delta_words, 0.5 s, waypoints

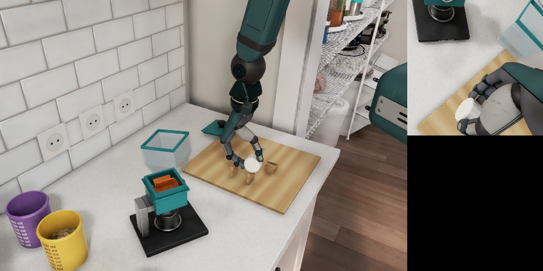R 115 498 695, 53 82 -24, -74 58 35, 35, tips 15 21 124, 21 71 125, 4 72 126. Base. Camera 613, 0 52 85, 100 0 0

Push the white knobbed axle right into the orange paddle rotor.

R left 12 up 7 near 13 tipaway 2 ccw 35 tipleft 1 close 15t500513497i500492498m500495499 B500500500
